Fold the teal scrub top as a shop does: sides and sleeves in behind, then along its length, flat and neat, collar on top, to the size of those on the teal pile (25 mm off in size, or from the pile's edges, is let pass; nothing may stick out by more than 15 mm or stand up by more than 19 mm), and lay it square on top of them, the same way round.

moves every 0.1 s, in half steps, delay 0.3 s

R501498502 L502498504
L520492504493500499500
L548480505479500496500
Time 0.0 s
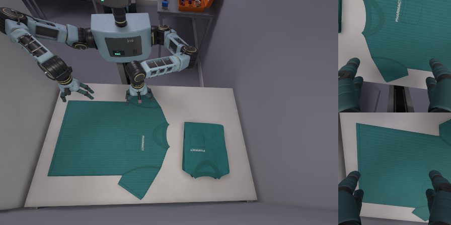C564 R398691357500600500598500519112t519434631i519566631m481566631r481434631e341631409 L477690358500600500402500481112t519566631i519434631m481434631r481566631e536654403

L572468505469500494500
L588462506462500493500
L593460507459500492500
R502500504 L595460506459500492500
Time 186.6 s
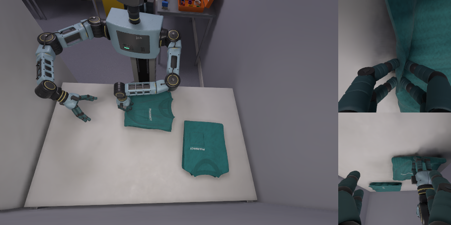C564 R407714350564576497505500600112t519434631i519566631m481566631r481434631e352674426 L446757377500600500600500491001t517519629i519501629m481500630r481516630e520700396

R505498502 L505498502
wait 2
L503500501
L503500501
hold
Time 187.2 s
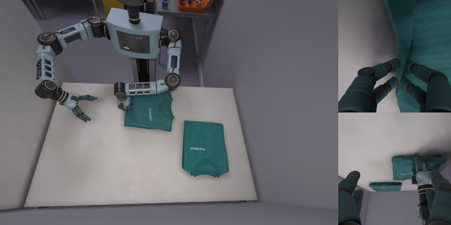C564 R407714350564576497505500600112t519434631i519566631m481566631r481434631e352674426 L446757377500600500600500491001t517519629i519501629m481500630r481516630e521700396

hold
L501502502t502477490i500529476m500530476r500466480
L498504501t502491497i500507493m500508492r500484493
L496506502t501508501i500477502m500478501r500509501
L493504503t501514501i500465502m500467501r500518501
L491502504t500517502i500463502m500465501r500522502
L488500503t500511501i500477500m500478500r500516501
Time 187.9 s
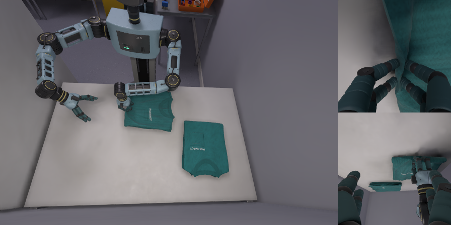C564 R407714350564576497505500600112t519434631i519566631m481566631r481434631e352674426 L446758377500600500600500491005t518519629i519498629m481496629r481515629e520700396

L487500501t500503500i500491499m500492500r500506500
L486500502i500499500
L482498504i500502500r500498500
L482498504t500496499i500507499m500507499r500493499
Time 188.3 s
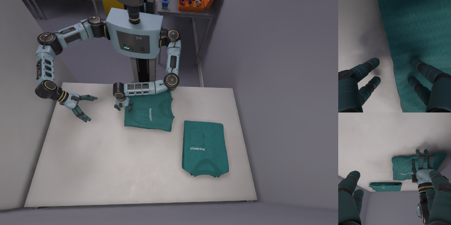C564 R407714350564576497505500600112t519434631i519566631m481566631r481434631e352674426 L444758377500600500600500491053t518534631i519465631m481465631r481534631e518700396

L480496505t500494499i500510499m500509499r500490499
L480494505t500495500i500507499m500507499r500492499
L482488504i500504500m500504500
L486482504t500497500i500502500m500502500r500498500
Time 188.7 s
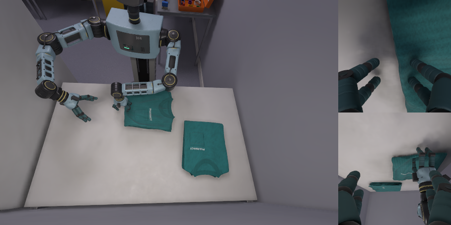C564 R407714350564576497505500600112t519434631i519566631m481566631r481434631e352674426 L441758378500600500600500491045t518531630i519470630m481470630r481529630e515700396

L491484504t500498500
hold
Li500500501m500500501
hold
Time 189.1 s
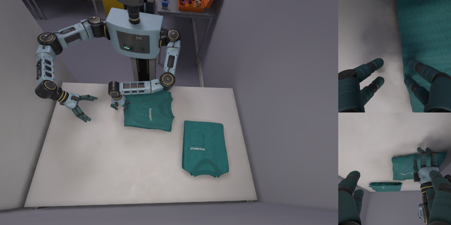C564 R407714350564576497505500600112t519434631i519566631m481566631r481434631e352674426 L438756378500600500600500491037t518527630i519474630m481474630r481525630e512699396

Lr500500501
hold
L503488501
L503470503
L504448505
L507434506t500507501i500492500m500493500r500508500
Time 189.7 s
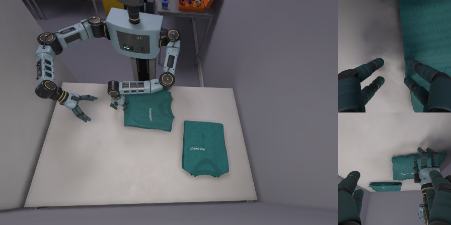C564 R407714350564576497505500600112t519434631i519566631m481566631r481434631e352674426 L438755378500600500600500491036t518527630i519474631m481474631r481525631e512699396

L511428506502500499500
L516428506504498500500r500508500
L523430507506498499500
L534432511511496500500
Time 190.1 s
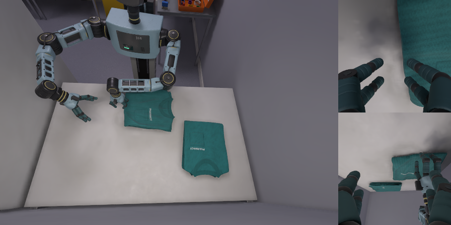C564 R407714350564576497505500600112t519434631i519566631m481566631r481434631e352674426 L438746379500600500600500491045t518531631i519470631m481470631r481529631e513695395

L548432514513494499500
L563436518513494499500e550474495
L575438521513494499500e566462497
L587442523513494501500e583446500
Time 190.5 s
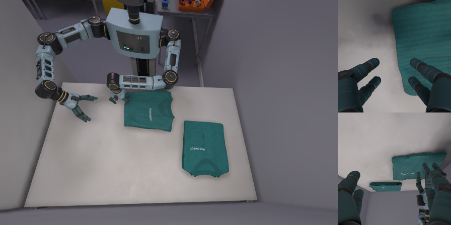C564 R407714350564576497505500600112t519434631i519566631m481566631r481434631e352674426 L443735380500600505600500493051t518533631i519467631m481467631r481533631e517691394

L597448525513494501500e593438507
Re503502497 L604456528513494499500e601430516
L609466528514494498500e604440526
Re503494497 L610474530513496499500e599460535
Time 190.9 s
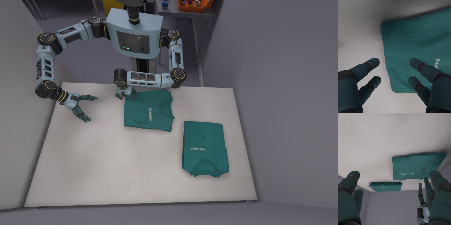C564 R407714350564576497505500600112t519434631i519566631m481566631r481434631e352674426 L456725383499599511600501496051t518533631i519467631m481467631r481533631e530684394

L604482528513496499500e593480537
L597488525511496500500
L574494519
L548496514
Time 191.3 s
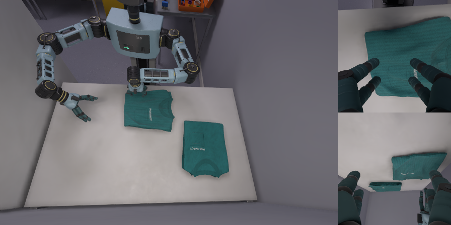C564 R407714350564576497505500600112t519434631i519566631m481566631r481434631e352674426 L473721388499599517600501499051t518533631i519467631m481467631r481533631e546676399

L523498507504500498500
hold
hold
hold
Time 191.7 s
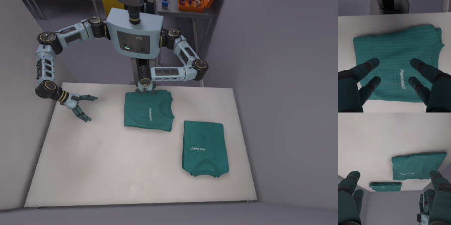C564 R407714350564576497505500600112t519434631i519566631m481566631r481434631e352673426 L482720390499598520600501500051t518533631i519467631m481467631r481533631e555676403

L522508499497498499500t500495500i500505500m500505500r500495500
L541514495493498499500t500492498i500511498m500511498r500489498
L562524492491498500500t500495500i500504500m500504500r500496500
L574532489488498499500t500491498i500513497m500513497r500487497
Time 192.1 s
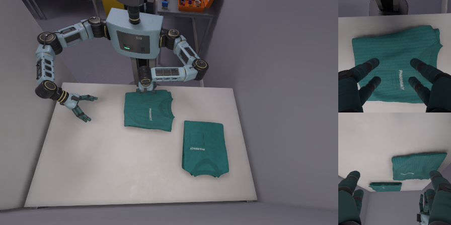C564 R407714350564576497505500600112t519434631i519566631m481566631r481434631e352673426 L483720390499598520600501500050t518533631i519467631m481467631r481533631e555676404

L579542486487496499500t500501501i500498501m500498501r500502501
L581550486484496498500r500502501
L578558487482496499500t500504501
L573564487481496497500
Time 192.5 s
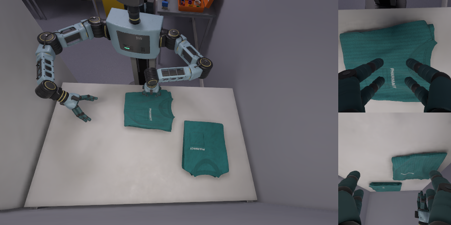C564 R407714350564576497505500600112t519434631i519566631m481566631r481434631e352673426 L494725388499599515600501502031t518524630i519477630m481477630r481523630e564678410

L566568490481496497500i500499500
L557570490484496498500
L545572493488498499500
L536572493
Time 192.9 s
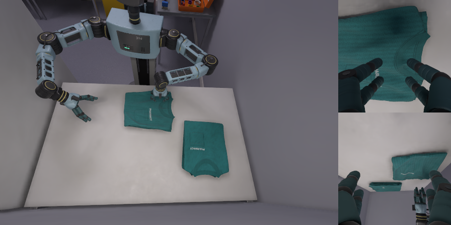C564 R407714350564576497505500600112t519434631i519566631m481566631r481434631e352673426 L506735385500600505600500504040t518528631i519472631m481472631r481528631e573681420

L526568495
L518560496
L511540500
L507522501
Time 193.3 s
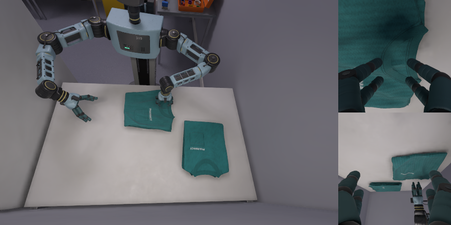C564 R407714350564577497505500600112t519434631i519566631m481566631r481434631e352673426 L512747384500600500600500505040t518528631i519472631m481472631r481528631e576684425

hold
hold
hold
hold
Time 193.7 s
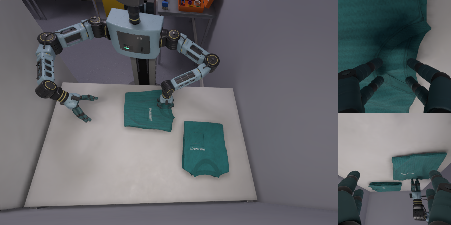C564 R407714350564577497505500600112t519434631i519566631m481566631r481434631e352673426 L514752383500600500600500505040t518528631i519472631m481472631r481528631e577686425

hold
L498498501
hold
L496498502
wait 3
L503512501
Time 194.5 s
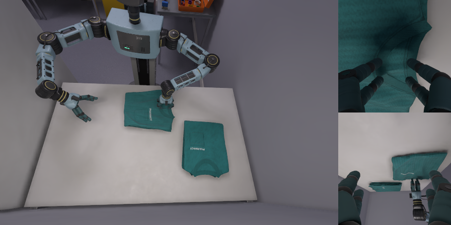C564 R407714350564577497505500600112t519434631i519566631m481566631r481434631e352673426 L513752383500600500600500505040t518528631i519472631m481472631r481528631e577686425

L503522503
L505532502
L505532502
L503524503
hold
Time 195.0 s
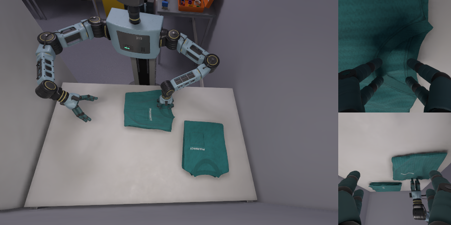C564 R407714350564577497505500600112t519434631i519566631m481566631r481434631e352673426 L514754383500600500600500505040t518528631i519472631m481472631r481528631e577687425

hold
hold
hold
L500502500
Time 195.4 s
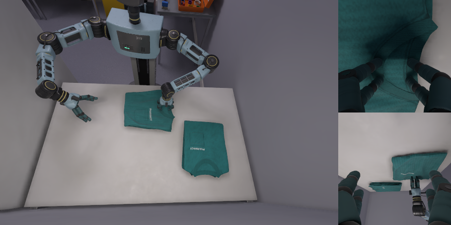C564 R407714350564577497505500600112t519434631i519566631m481566631r481434631e352673426 L514758383500600500600500505040t518528631i519472631m481472631r481528631e576687425

L500504500
hold
L501502502
hold
hold
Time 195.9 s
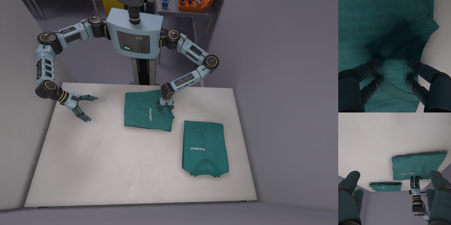C564 R407714350564576497505500600112t519434631i519566631m481566631r481434631e352673426 L514759383500600500600500505040t518528631i519472631m481472631r481528631e576688425

L501504502
L501506502
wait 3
Lt500495500i500505500m500505500r500495500
hold
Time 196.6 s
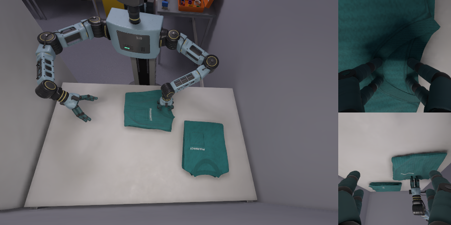C564 R407714350564576497505500600112t519434631i519566631m481566631r481434631e352673426 L514759383500600500600500505040t518528631i519472631m481472631r481528631e576688425

Lt500495500r500495500
Lt500495500i500505500m500505500r500495500
R501498502 Lt500495500i500504500m500505500r500495500
Lt500495500i500504500r500495500
Lt500495500i500504500m500505500r500494500
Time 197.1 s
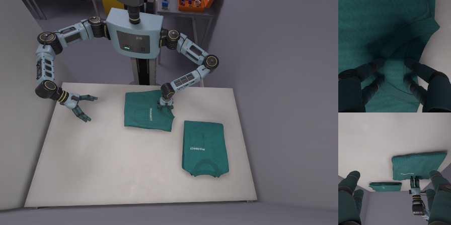C564 R407714350564576497505500600112t519434631i519566631m481566631r481434631e352673426 L514759383500600500600500505031t518523631i519476631m481475631r481523631e576688425

Lt500495500i500505500m500505500r500494500
Lt500495500r500494500
Lt500495500i500505500m500505500r500494500
Lt500494500i500505500m500505500r500494500
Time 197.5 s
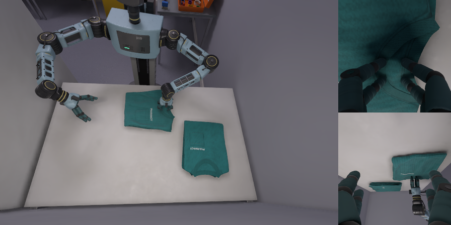C564 R407714350564576497505500600112t519434631i519566631m481566631r481434631e352673426 L514759383500600500600500505021t518517631i519479631m481478631r481517631e576688425

Lt500494500i500505500r500494500
Lt500494500i500505500m500505500r500494500
Lt500494500i500506500m500505500r500494500
Lt500494500i500506500m500505500r500493500
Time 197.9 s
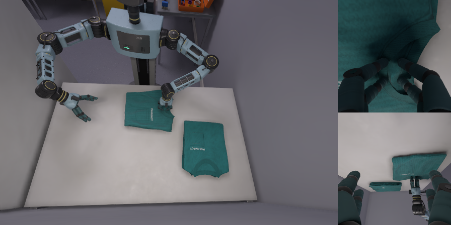C564 R407714350564576497505500600112t519434631i519566631m481566631r481434631e352673426 L514759383500600500600500505012t518510631i519483631m481482631r481511632e576688425

Lt500494500i500506500m500505500r500493500
Lt500495500i500507500m500506500r500493499
Li500507499
Lt500497499i500503498m500506499
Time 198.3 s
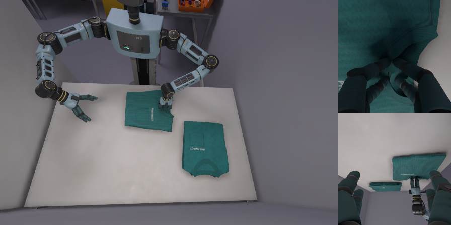C564 R407714350564576497505500600112t519434631i519566631m481566631r481434631e352673426 L514759383500600500600500505002t518504632i519486632m481485631r481506632e576688425

Li500503498m500507499
Lm500507499
Lt500496498i500507498m500505498r500493497
Lt500485492i500524489m500521489r500476486
Lt500476484i500537477m500535477r500463473
Lt500472479i500543469m500541469r500458464
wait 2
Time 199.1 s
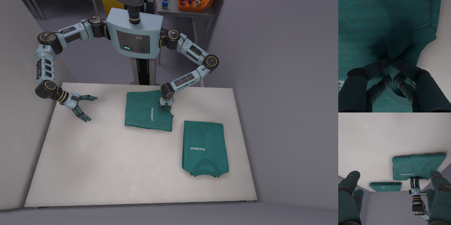C564 R407714350564576497505500600112t519434631i519566631m481566631r481434631e352673426 L514759383500600500600500505000t518501631i519486632m481489632r481504632e576688425

Li500543469
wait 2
L501496502
L501488502
L501476502
L499464503e498484496
L495448502499502494500
L492436501501504488500
L486426502502504484500
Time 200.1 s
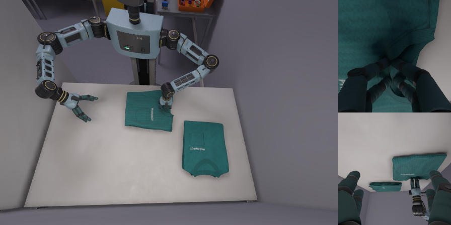C564 R407714350564577497505500600112t519434631i519566631m481566631r481434631e352673426 L514757383500600500600500505000t518501631i519486632m481489632r481504632e577687425

L483422501501506482500
L481424502501506482500
L481432502500506485500
L487452501
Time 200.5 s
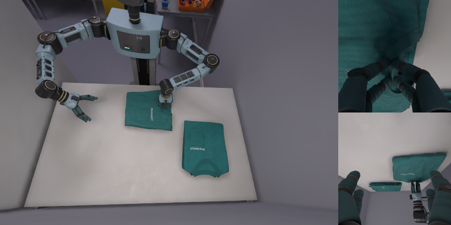C564 R407713350564577497505500600112t519434631i519566631m481566631r481434631e352673426 L513746383506600500600494503000t518501631i519486632m481489632r481504632e574683422

hold
hold
hold
hold
